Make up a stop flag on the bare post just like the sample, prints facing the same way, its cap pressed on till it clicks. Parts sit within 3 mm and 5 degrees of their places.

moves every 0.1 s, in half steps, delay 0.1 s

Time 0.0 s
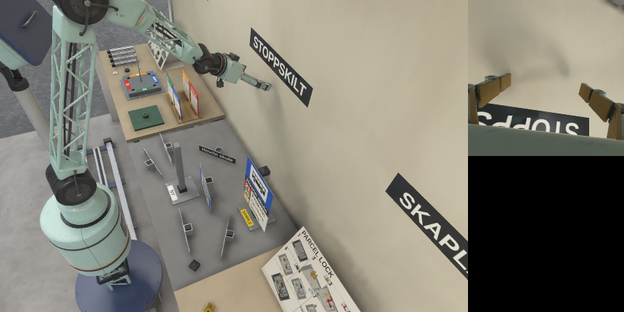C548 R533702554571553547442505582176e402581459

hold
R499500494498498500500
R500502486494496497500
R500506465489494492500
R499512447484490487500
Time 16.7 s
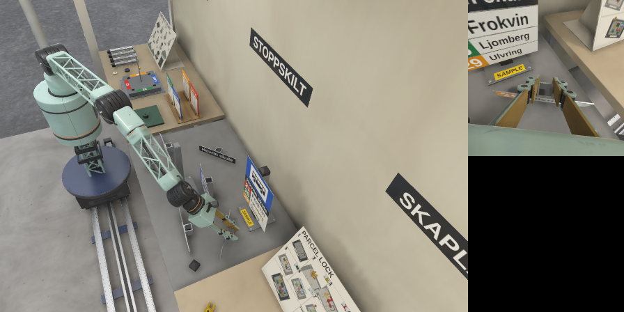C548 R511825426568572489484500401036e379717512

R473400538501492504500
R465402551501490504500
R460404556503488505500
R459406560504486503500
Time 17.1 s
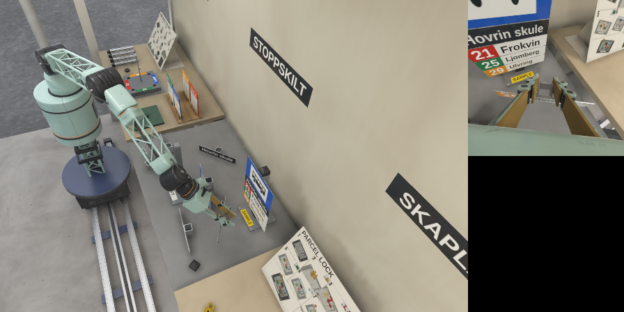C548 R504803436569572491489498401036e374685517

R457408560504486503500
R457410562503486505500
R457412562503484505500
R457412562503484505500
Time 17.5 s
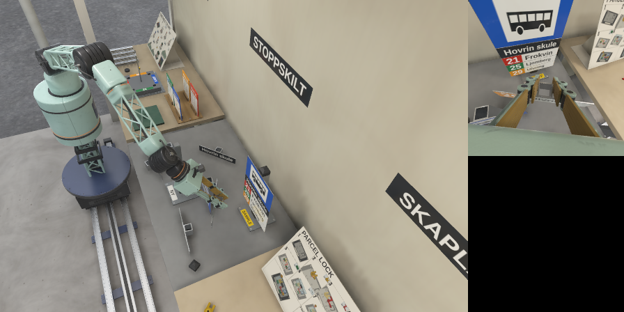C548 R495785448569572496497498400036e367662523

R455410561504484503500
R456412563504484503500
R455414563504482503500
R452416565503482505500
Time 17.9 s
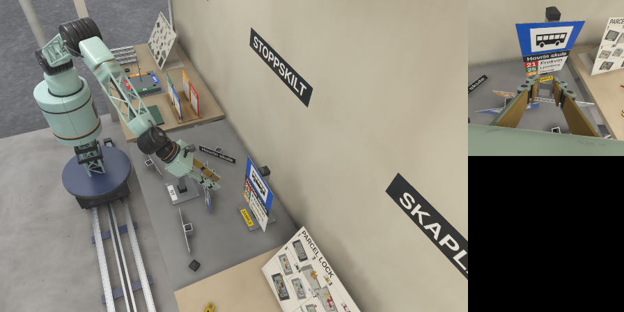C548 R487769459569572502505498400036e361647529

R452418565504482503500
R450420566504482503500
R448422566504480503500
R442424565504480503500
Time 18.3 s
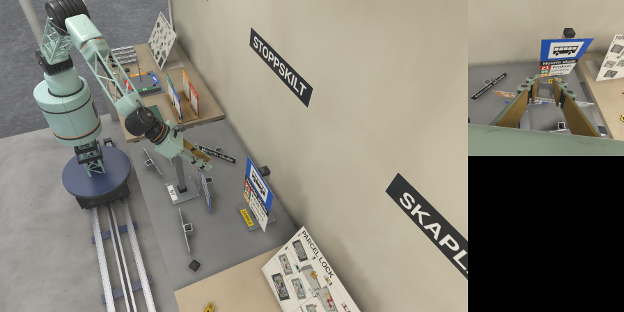C548 R476750473568573510516498401036e349627538

R438428566503480505500
R431436567504478503500
R426444566502476502500
R420460561502476502500
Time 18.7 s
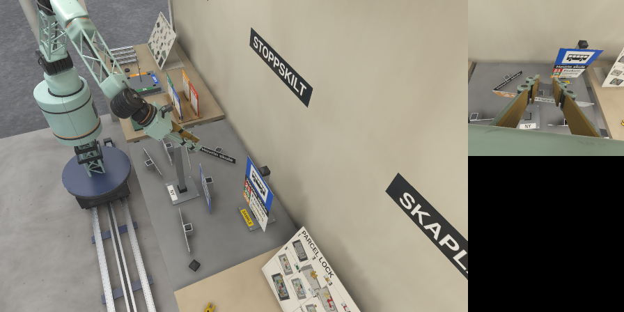C548 R464738485566573517527498404036e341617545

R421478557503478505500
R436504544503480505500
R452522528504484503500
R473534514504490503500
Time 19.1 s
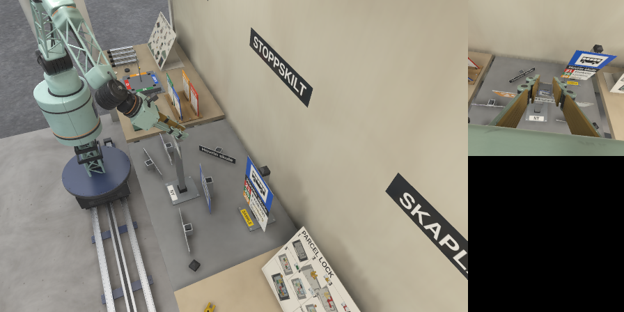C548 R448735496563573526540498408036e332608549

R489532506
R498518502
hold
hold
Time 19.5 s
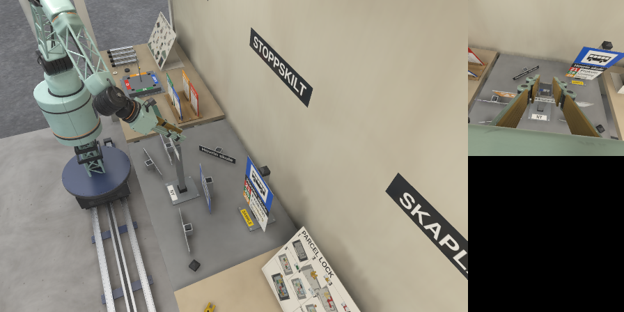C548 R447740497562573528542500409036e333610547

R500500500
R500502502
R500508502
R502516500
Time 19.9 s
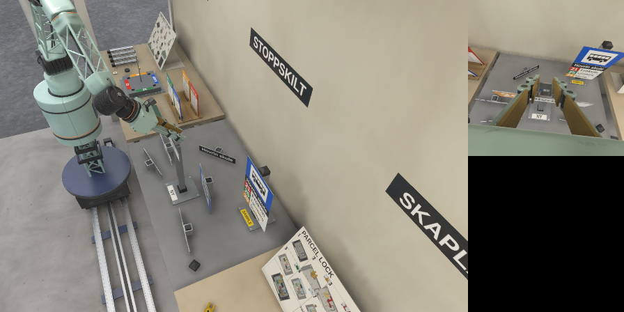C548 R447740497562573528542500409036e333610547

R502522500
R500526500
R500528502
R500532500500500502500
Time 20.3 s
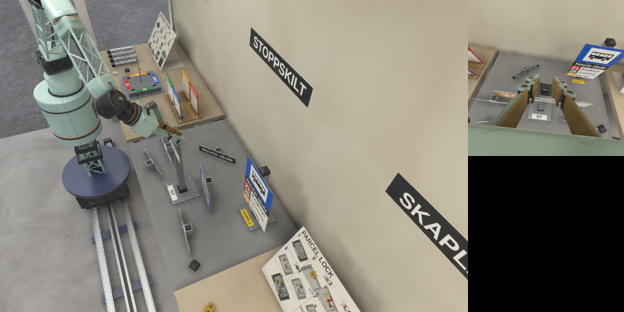C548 R447745497562573528542499409036e334611546

R500544502
R500558502
R500576502
R498592502
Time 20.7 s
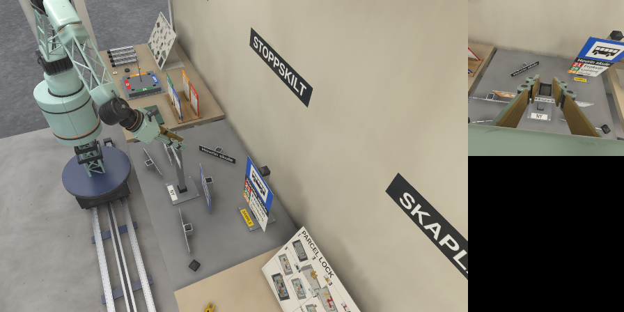C548 R447755497561574528542499409036e337615543

R498600502
R498602502
R500604502
R499604504
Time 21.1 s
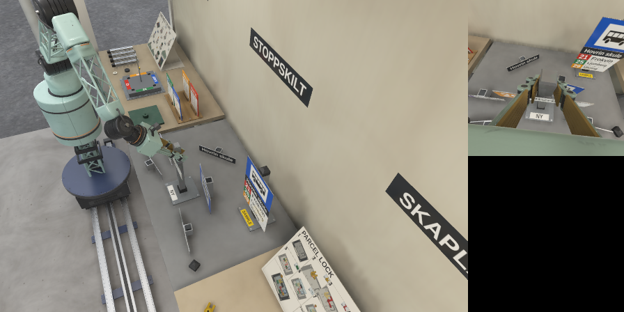C548 R447775497562573528542499409036e343625536

R498604502
R498602502
R498602502
R498602502
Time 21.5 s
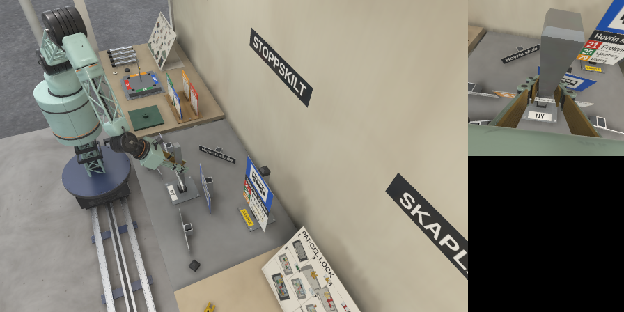C548 R447796497562573528542500409036e349637528

R498602502
R498600502
R497588504
R497570504
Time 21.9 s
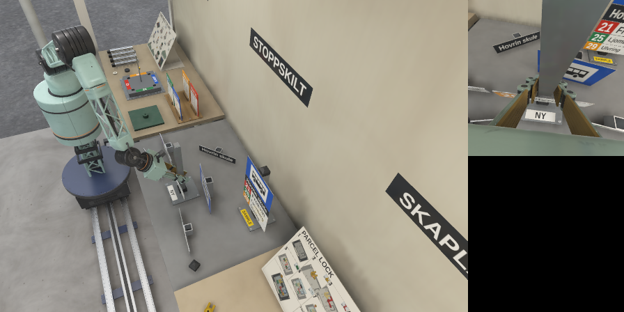C548 R447818497562573528542499409036e357654519

R498548502
R498530502
R498512502
hold
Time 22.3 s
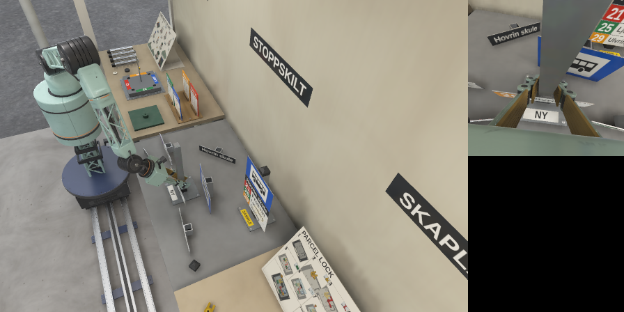C548 R447825497562573528542499409036e358660517

hold
R500500500500500500500
hold
hold
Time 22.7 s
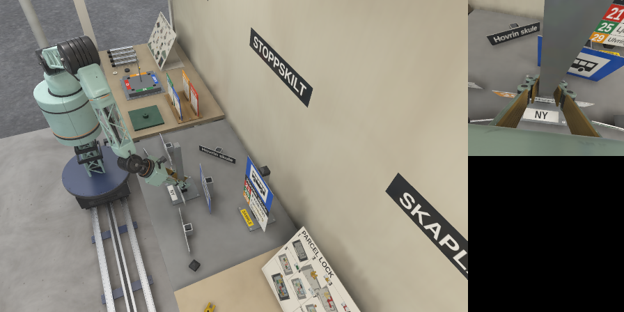C548 R447825497562574528542499409036e358660517

hold
R500500500500500500540
hold
hold
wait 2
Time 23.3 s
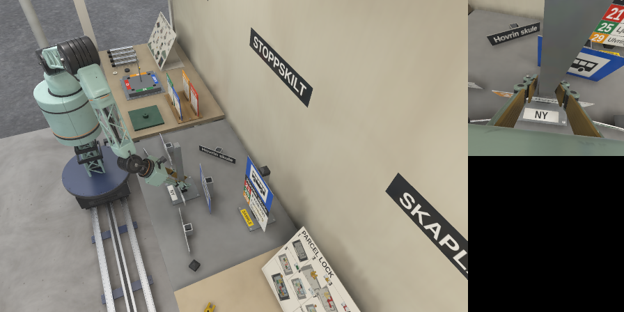C548 R447825497562573528542499409054e358660517

hold
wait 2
R496498499
R490490496
R479478492
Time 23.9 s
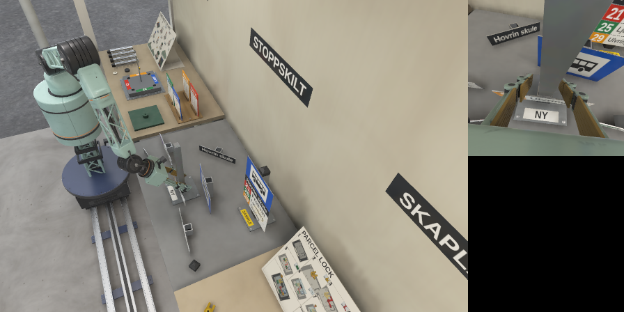C548 R447825497562574528542499409076e358660517

R464458484
R446448474
R429448463
R423464454502498502500
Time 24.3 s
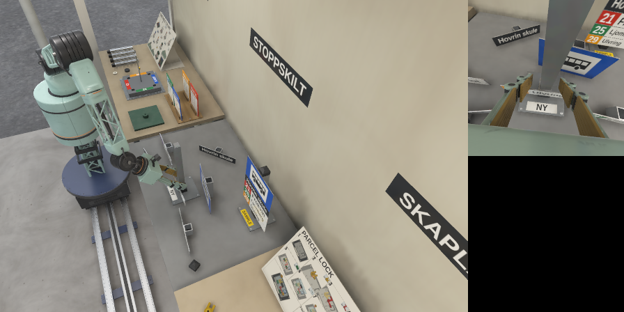C548 R438816493562573527541499409076e349650516

R425486442
R436502434502500502500
R464510429502502500500
R493504422
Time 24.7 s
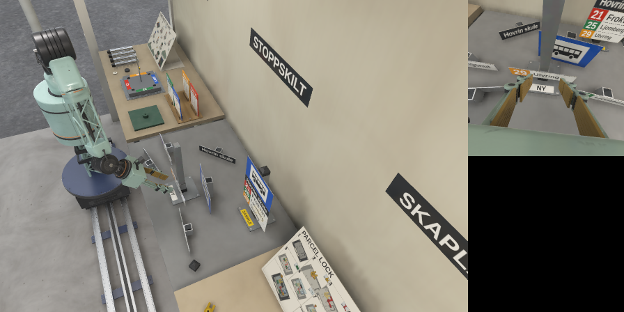C548 R424813481562574528541499409076e339651509

R524500411500504500500
R543494404500508500500
R554496402498510500500
R554498400498510498500
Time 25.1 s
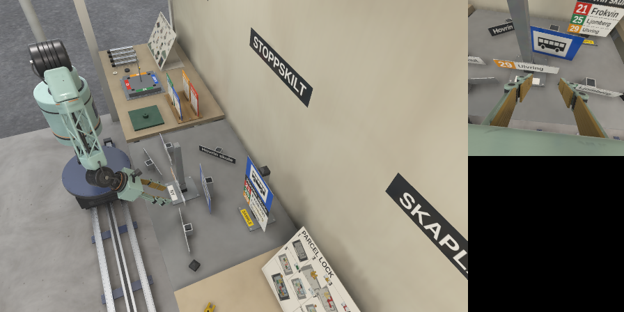C548 R429813463562574527539501408076e339661503

R552500397498510498500
R550504399496510497500
R549504403497510495500
R549510415497510495500
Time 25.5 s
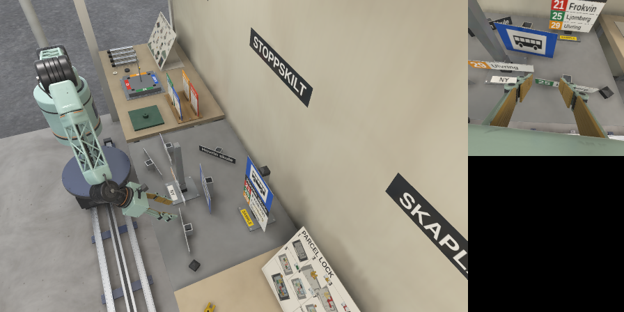C548 R437813444562574525536502407076e341671498

R551520442
R548528468
R539528488497506495500
R525518498
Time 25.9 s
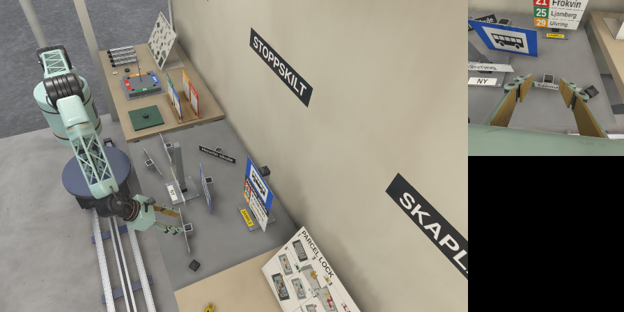C548 R447817431563574524533502406076e345686494

R513508504
hold
hold
R506506503
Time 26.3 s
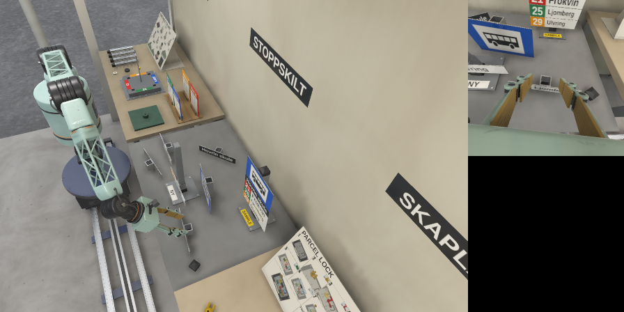C548 R450820431564573522531501405076e346688494

R515516505
R529534509
R538544513
R538546515
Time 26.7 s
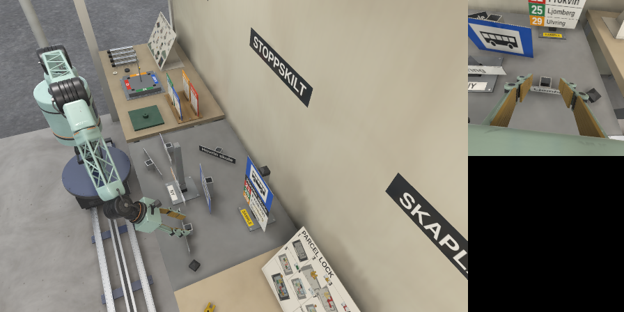C548 R453823432565573522531501405076e348691495

R534540512
R527528509
R519522505
hold
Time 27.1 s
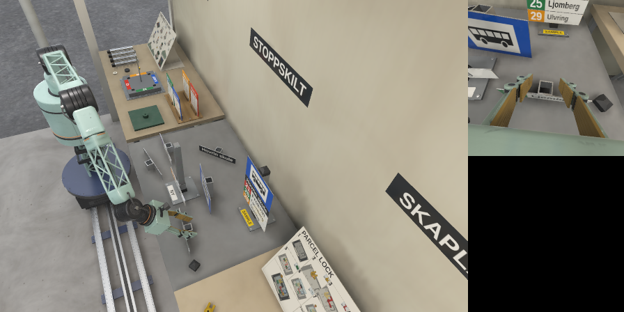C548 R460831435564573522531501405076e353699495

R502502500
hold
R500500500498500500460
R500500500500500500460
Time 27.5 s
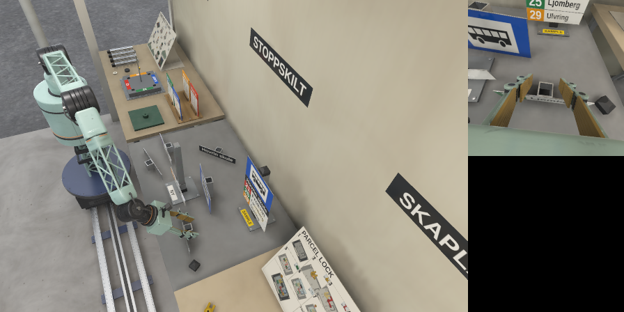C548 R461832435565573521531500405076e354700496

R500498500500500500460
hold
R500500500500500500460
R500500500500500500460
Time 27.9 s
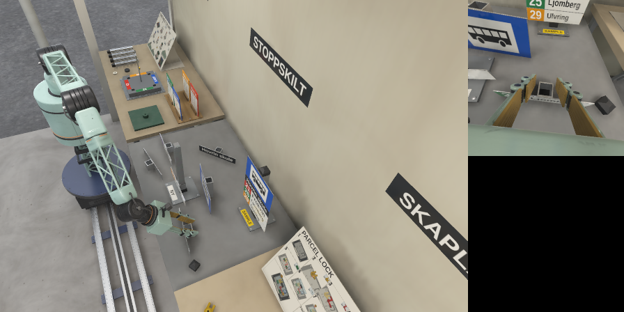C548 R461832435565573521531500405050e354700496

R500500500500500500463
hold
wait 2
R500488500
R500472500
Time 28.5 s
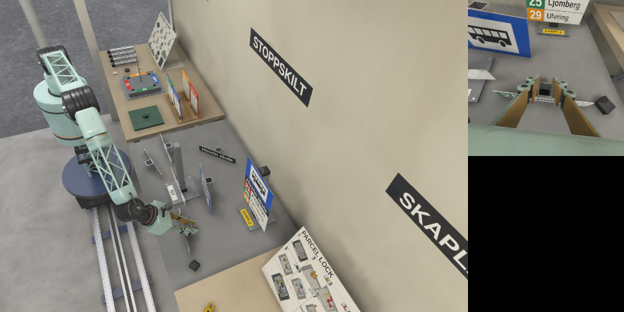C548 R461832435565573521531500405036e354699496

R497444504
R497420508
R492402521
R489394530502496502500
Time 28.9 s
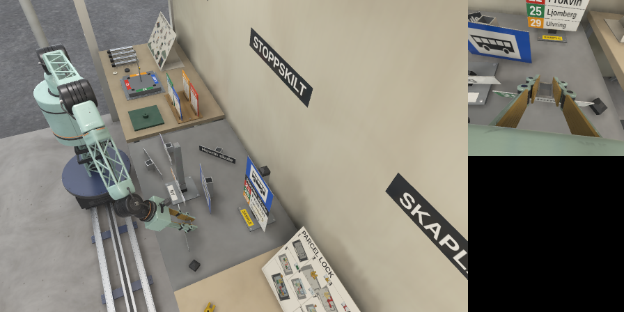C548 R461820436566573520530499405036e352686499

R485392542502494502500
R482394548502492502500
R481396551502492502500
R481398553502492502500
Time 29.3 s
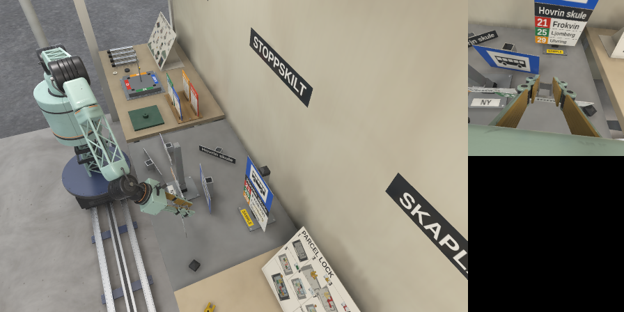C548 R457798445565573521532499405036e348664507

R482398556504490503500
R482398558504490503500
R482400558504490503500
R482400558502492500500
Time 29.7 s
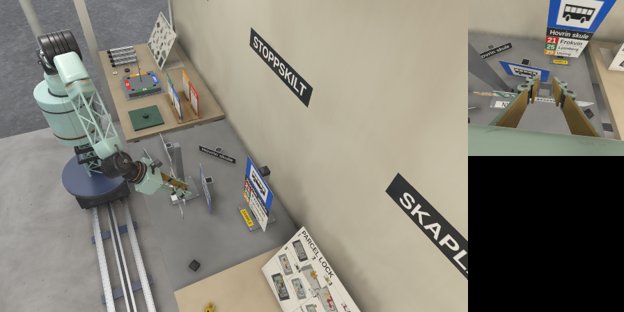C548 R454780454564573523536499407036e345650514

R482400560502492500500
R481402562
R483402564504494503500
R484404566504494503500
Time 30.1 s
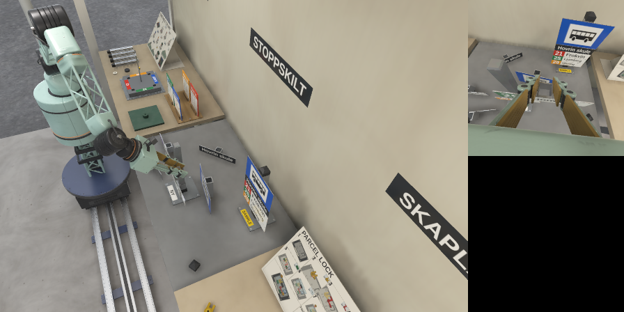C548 R450759466563573525539499408036e339632525

R487410573502494502500
R488416579
R492430584
R496450583
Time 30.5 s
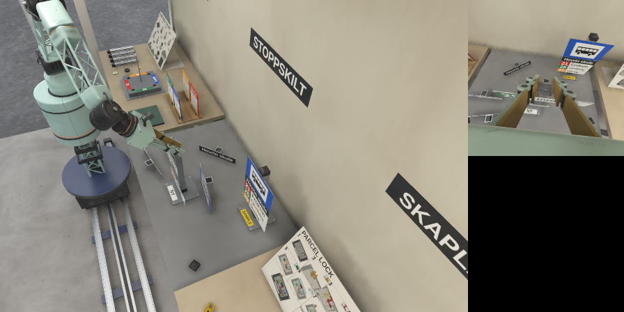C548 R447741481563573526540499408036e334616539

R500484569
R501512553
R501528529
R500528512
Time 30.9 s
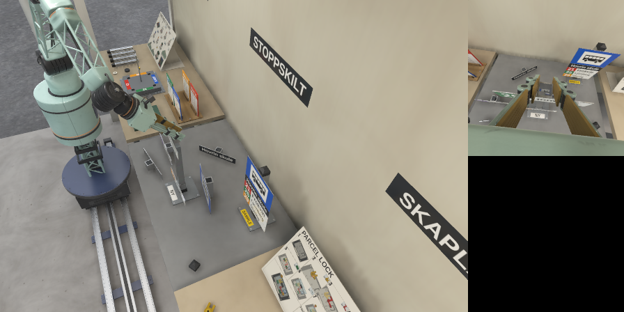C548 R447736496562574527541499409036e332609549

R499518504
R500506500
hold
hold
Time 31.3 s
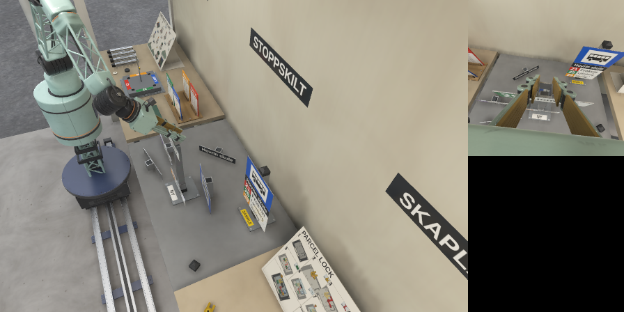C548 R447740497562573528541500409036e333610548

R500508500
R500516500
R500524500
R500526502
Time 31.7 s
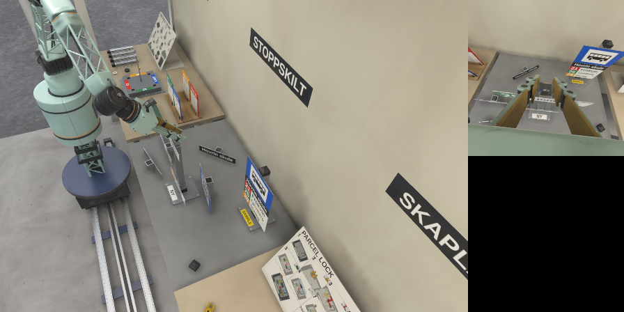C548 R447742497562573528541500409036e333611547

R500528500
R500530500
R500542502
R500554502
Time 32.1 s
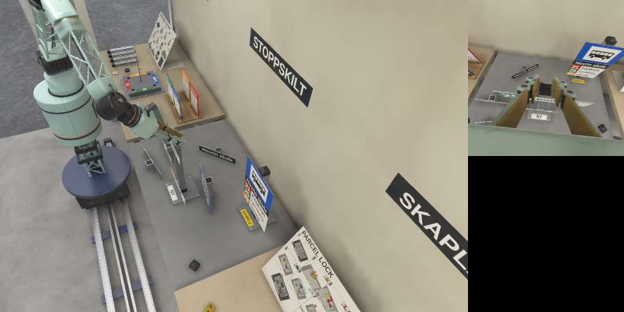C548 R447748497562573528541499409036e335613544

R500574502
R498592502
R498600502
R498604502
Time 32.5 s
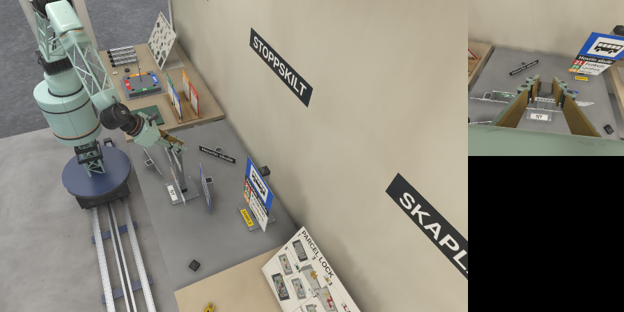C548 R447761497562573527541499409036e339619540

R498602502
R500602502
R500602502
R498602502
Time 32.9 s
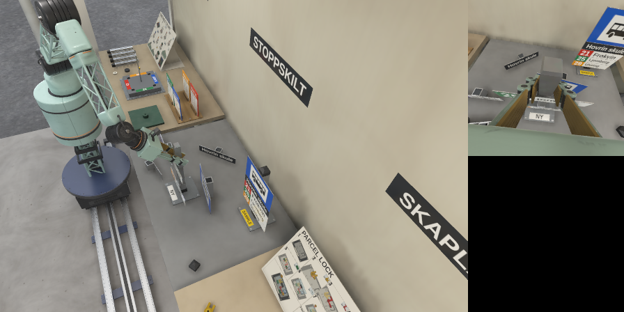C548 R447782497563573528541499409036e346630532

R498602502
R498598502
R498586502
R498568502
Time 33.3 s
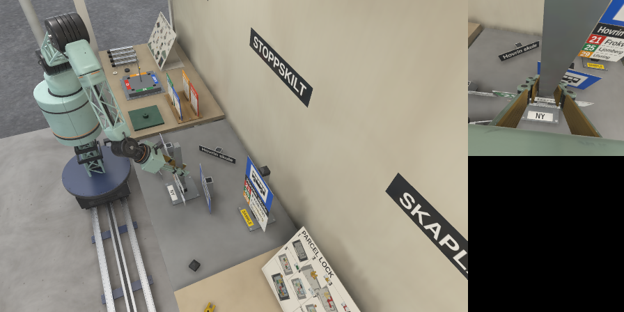C548 R447803497562573528542500409036e352643524

R498546502
R498530502
R498512502
hold
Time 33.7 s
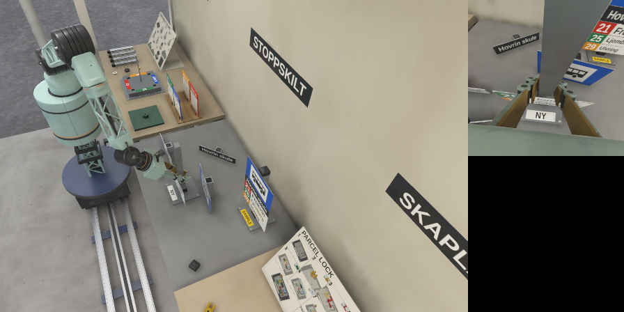C548 R447813497562573528541499409036e355651521

hold
R500500500500500500500
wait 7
R500500500500500500540
hold
hold
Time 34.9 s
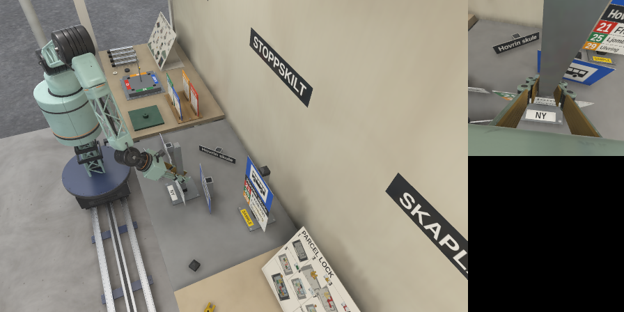C548 R447814497562573528541500409039e355651521

hold
hold
hold
R498498500
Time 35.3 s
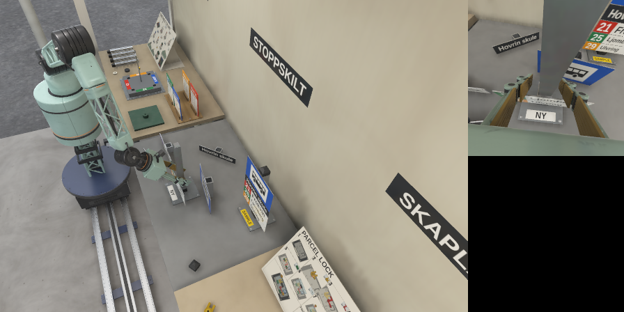C548 R447814497562573528541500409076e355651521

R490492496
R481480493500500502500
R464462486
R451450479500504502500
